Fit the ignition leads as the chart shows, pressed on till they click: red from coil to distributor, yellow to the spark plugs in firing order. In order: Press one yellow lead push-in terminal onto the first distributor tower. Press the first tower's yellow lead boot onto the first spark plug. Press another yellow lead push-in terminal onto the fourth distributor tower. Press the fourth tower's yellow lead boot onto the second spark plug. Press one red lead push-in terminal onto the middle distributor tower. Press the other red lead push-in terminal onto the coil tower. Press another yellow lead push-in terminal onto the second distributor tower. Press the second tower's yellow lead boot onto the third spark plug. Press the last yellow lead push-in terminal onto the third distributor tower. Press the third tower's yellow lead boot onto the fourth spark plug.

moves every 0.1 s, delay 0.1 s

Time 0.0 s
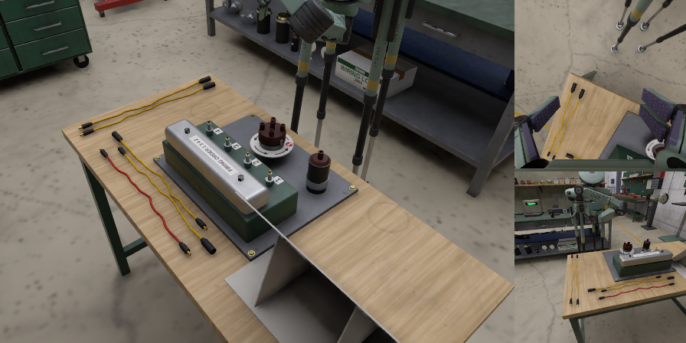C542 R491646613497599511589508455120e537620536

hold
B501498500
B505492500
B511484500
B516476500
B520470499
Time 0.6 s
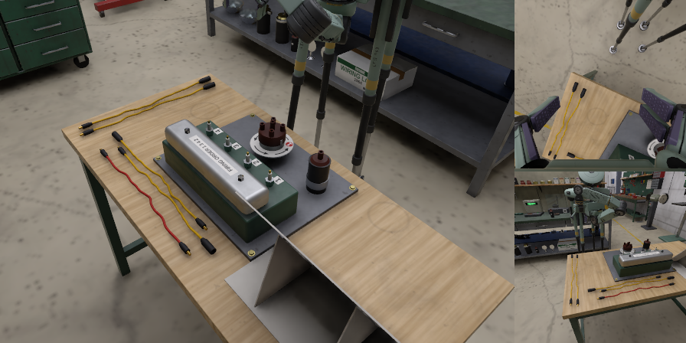C542 R486646613497599511589508455120e530620536

B523465499
B526461499
B527460500
B528459500
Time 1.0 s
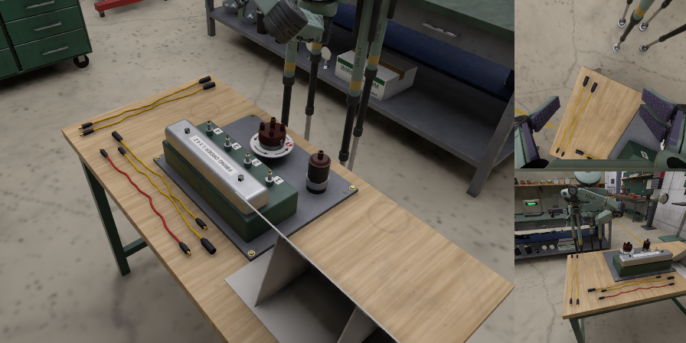C542 R468646612497599511589508454120e511620535

B525462500
B523464499
B520470499
B516477500
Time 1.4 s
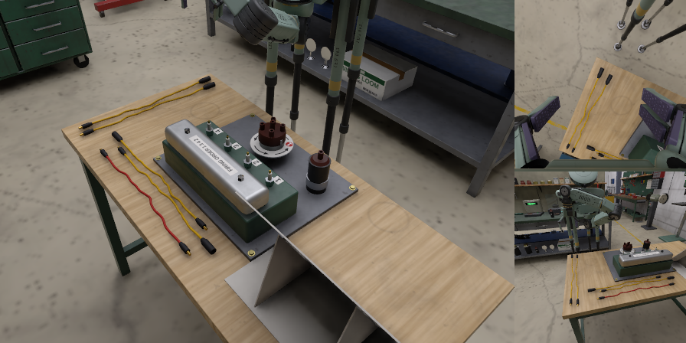C542 R449646612497599511589508454120e494620534

B511484500
B505492500
hold
hold
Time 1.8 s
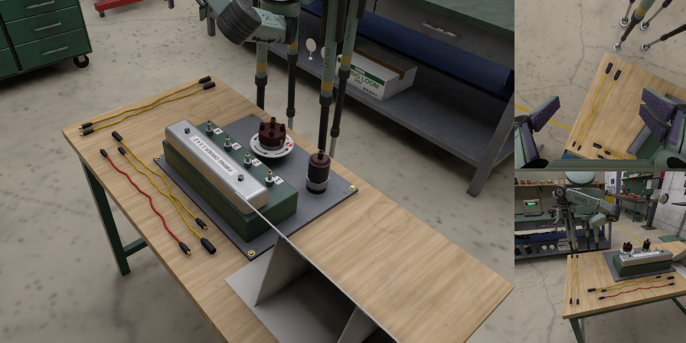C542 R442646611497599511589508454120e488620534

hold
hold
R499501488499498500460
R499501475499496500460
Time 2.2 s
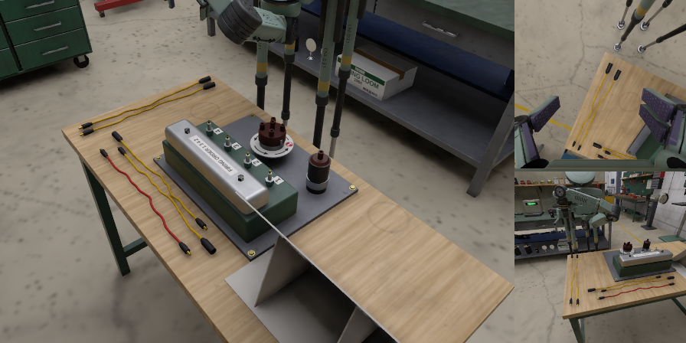C542 R442646611497599511589508454120e489620534

R499502461498493500460
R498503454498492501460
R497503446497490501460e541501489
R497503444497490500460e543497492
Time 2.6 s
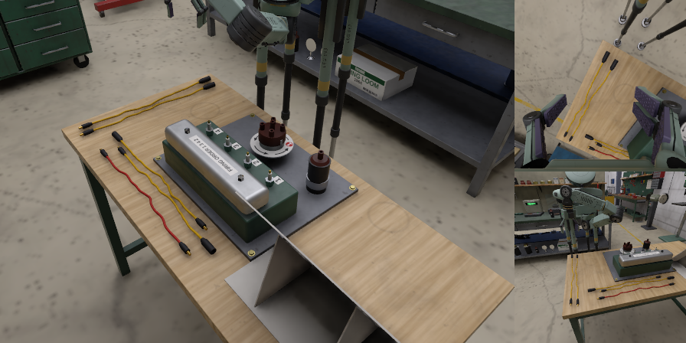C542 R441647594495600508593508463095e501624528

R498503443496490500460e542493496
R498504444496490500460e538494498
R498503443496490500464e531497499
R497503442496490500500e523503498
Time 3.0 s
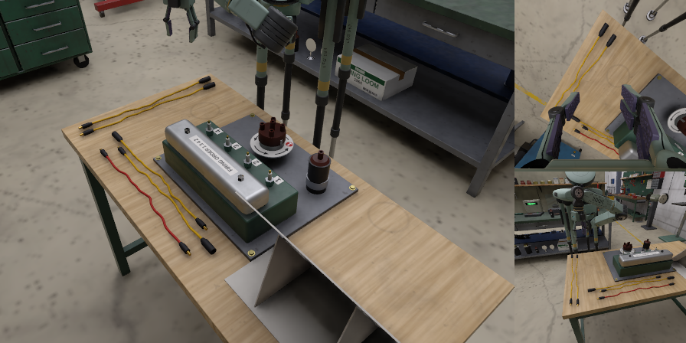C542 R440648571495600503597506477059e517623527

R497503442496490500500e518504498
R497504443496490500500e521492503
R497503443496490500500e518489505
R498503442496490500500e511494503
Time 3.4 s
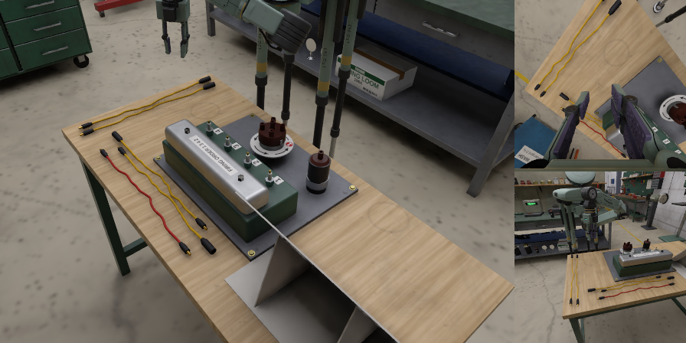C542 R439650547495600498599505491037e525621527

R497503442496490500500e504501500
R497504442496490500500e500502499
R497503442496490500500e496501499
R497503442496490499500e493501499
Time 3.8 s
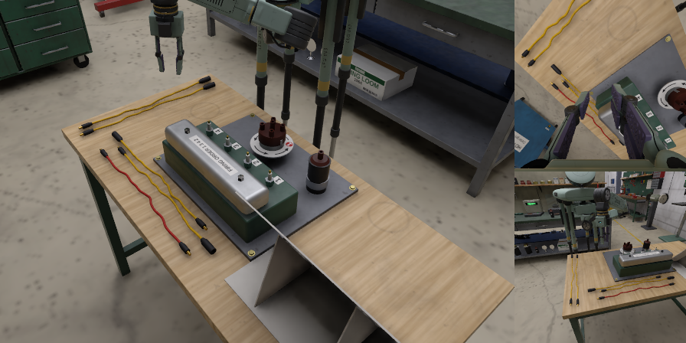C542 R439651523496600493600504505037e525622527

R496503443495490499500e489500500
R496504443495490499500e486500500
R497503442496490499500e483500500
R497503443496490499500e478501499
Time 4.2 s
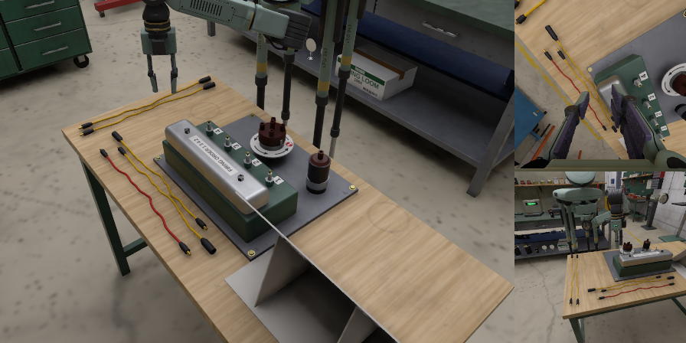C542 R438652500500599488598503519037e520622527

R497505442496490499500e476502500
R498507445496490499500
R503511449496490499500
R509517452496490499500
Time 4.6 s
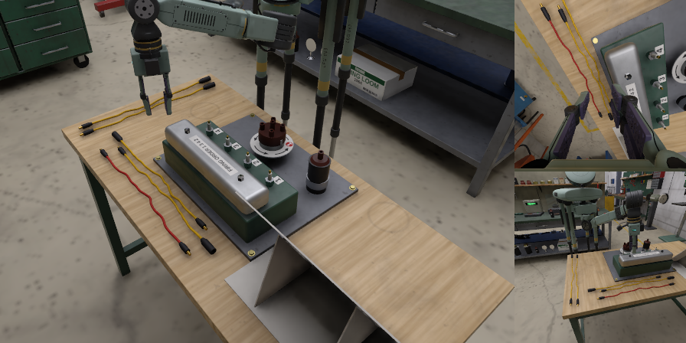C542 R438655476504599485595502533037e509624527

R516526457496490498500
R522532462496490498500
R525535464496490498500e508515495
R527536466496490498500e508514495
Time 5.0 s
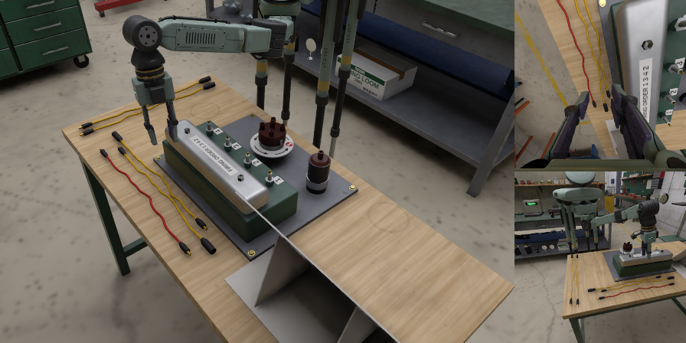C542 R446665459509598482589501546037e509630525

R527537466497490498500
R527538466497490498500
R525538469497491498500
R522538473497493498500
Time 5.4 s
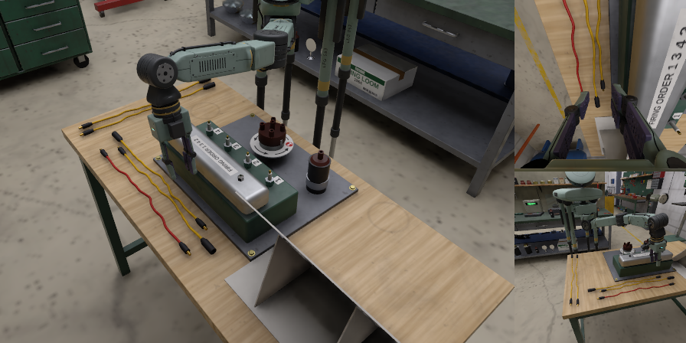C542 R457681445514597480581500558037e509638523

R515536481498495499500
R509534487499497499500
R504530494499498499500
R501523498
